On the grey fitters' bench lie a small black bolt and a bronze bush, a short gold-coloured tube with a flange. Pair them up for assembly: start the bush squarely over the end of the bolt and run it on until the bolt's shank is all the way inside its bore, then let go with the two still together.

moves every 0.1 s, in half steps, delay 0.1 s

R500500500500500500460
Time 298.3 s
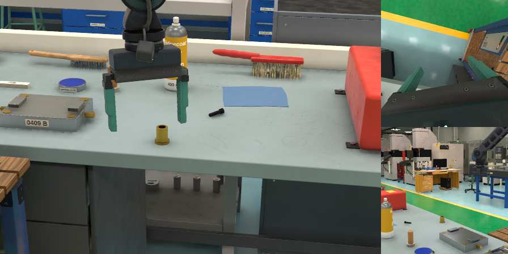C523 R481607498504599490405500469110e377476496

R500502512502504498460
R498508531505512495460
R495518568514524487500
R493530607523540481460
R490540643530552478479
R491546667538562476500
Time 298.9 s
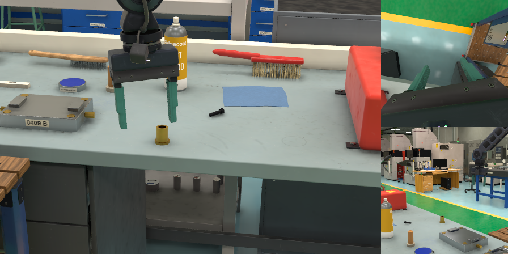C523 R481610508509599496402508482070e376475497

R491548677542566477500
R490548684547568478500
R488548684549568480500
R487546686552568483500
R487548686554566485500
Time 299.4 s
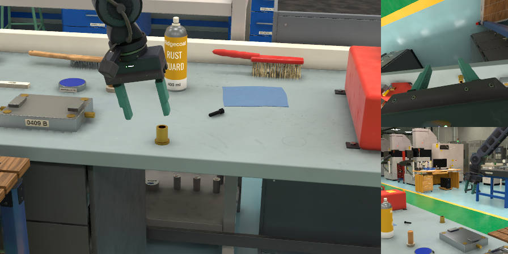C523 R479619541526595515406521527065e379476501

R487546686557566489500
R488550682557562490500
R487552678556556495500
R488562664546546497500
R487572648535532499500
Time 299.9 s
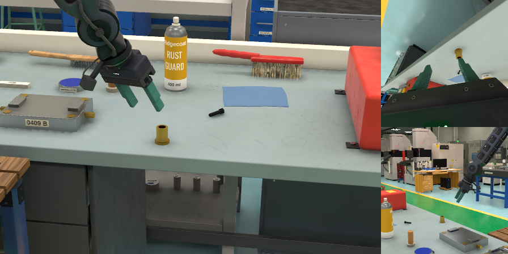C523 R476628575541585534427509567065e393480509

R490574620522520500500e612548551
R492566589e593544547
R493548558e566532532
hold
hold
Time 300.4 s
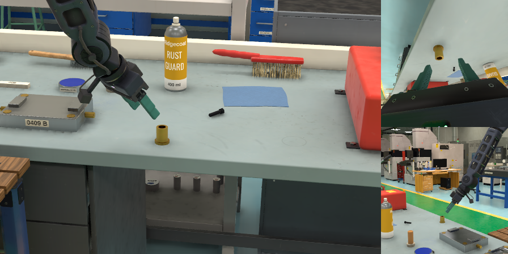C523 R474640595546580539435500576065e409487518

hold
hold
hold
R508510500
R518522498
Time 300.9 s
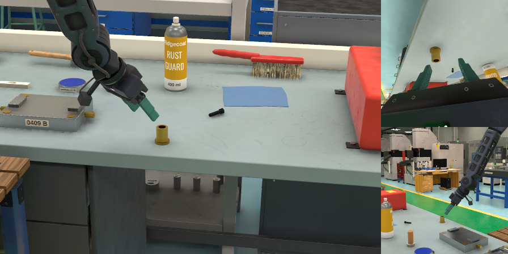C523 R474641596546580539435500576065e410488518

R534540495
R546556495500500500482
R550564496
R547564499
R533550502
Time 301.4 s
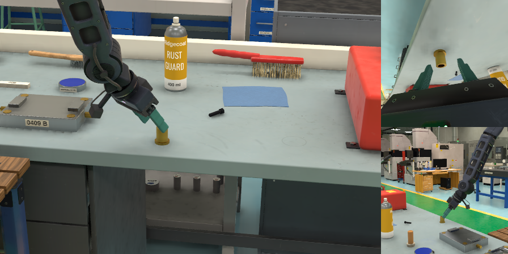C523 R482650595546580539435500576047e422495519

R519534502
R511518502
hold
hold
hold
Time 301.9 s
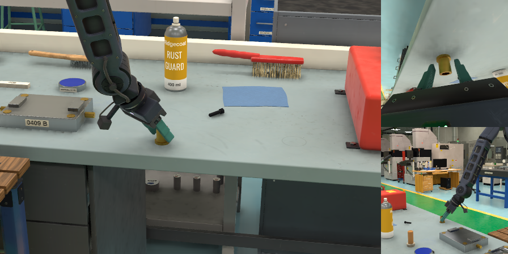C523 R484655596546580539435500576047e428498520

hold
R500500500500500500460
R500500500500500500460
R500500500500500500460
R500500500500500500461
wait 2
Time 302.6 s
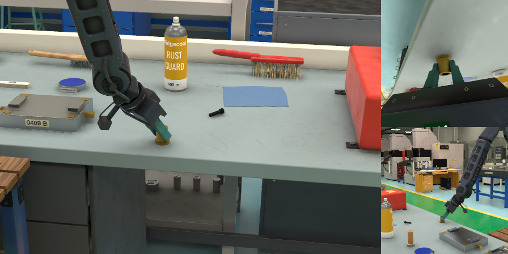C523 R484655596546580539435500576027e428498519

R500494502500500498500
R505482505500498498500
R510468510494488493500
R518456517487474484500
R523456522476454470500
R526466525465434456500
R530476527454420444500
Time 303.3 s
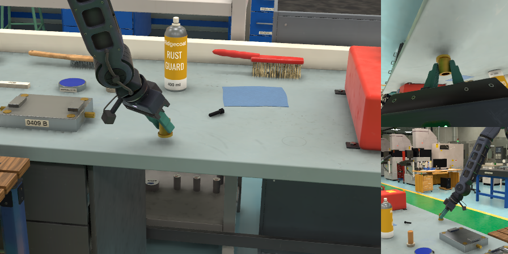C523 R487649598547579540426511566027e422495522

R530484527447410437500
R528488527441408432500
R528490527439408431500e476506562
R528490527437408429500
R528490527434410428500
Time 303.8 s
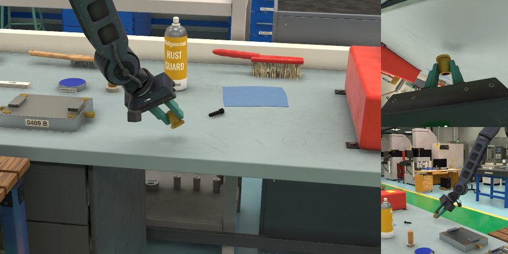C523 R492646603554572543419558506027e417496533

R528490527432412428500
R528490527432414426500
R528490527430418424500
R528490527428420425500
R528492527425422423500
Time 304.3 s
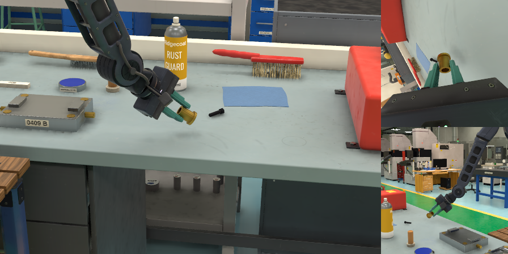C523 R498645608561564547468574441009e410498548

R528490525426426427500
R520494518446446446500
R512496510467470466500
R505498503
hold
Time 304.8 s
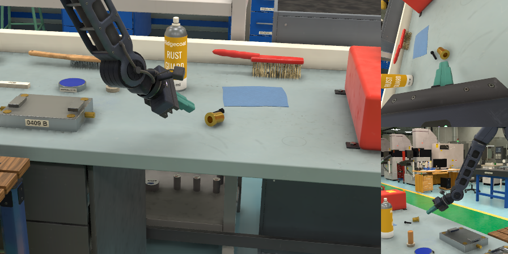C523 R502644612566557549521548415000e404502560

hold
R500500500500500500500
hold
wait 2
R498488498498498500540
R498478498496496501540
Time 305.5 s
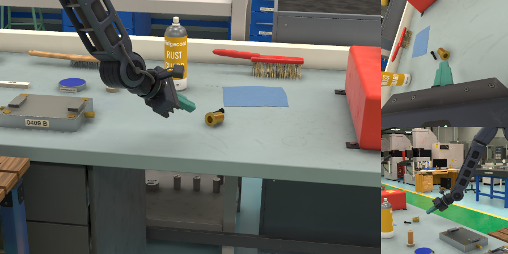C523 R502643612567557549522547415000e403502561

R503468504484486501540
R513466512472474502540
R527474521459462500540
R536486527451452502531
R540498529449448500500
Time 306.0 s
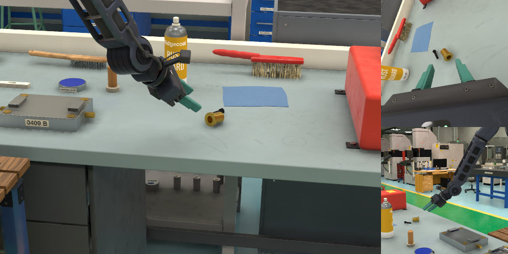C523 R504639614558565548537532413065e404498554

R538500525455454501500
R530500518465462501500
R526500515474470501500
R521500514478474500500
R521502514478474500500
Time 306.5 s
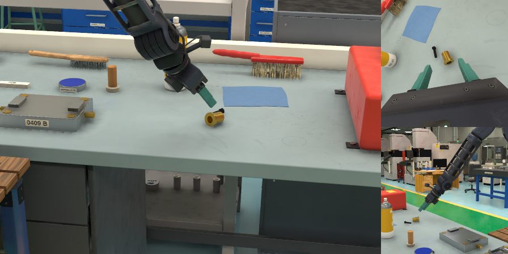C523 R510639619546577544558512419065e418499542

R519502514478474500500
R521502514478472500500e608536388
R521498514480472500500e608544388
R518498511484478501500e586538411
hold
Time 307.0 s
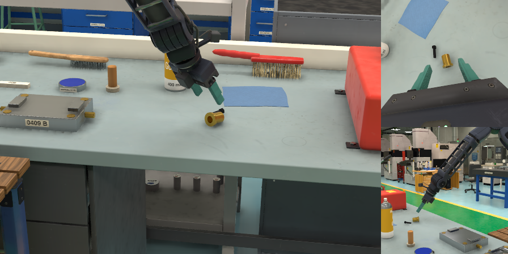C523 R513640621539583540571500430065e436505524

hold
hold
R500500500
hold
hold
R502510502
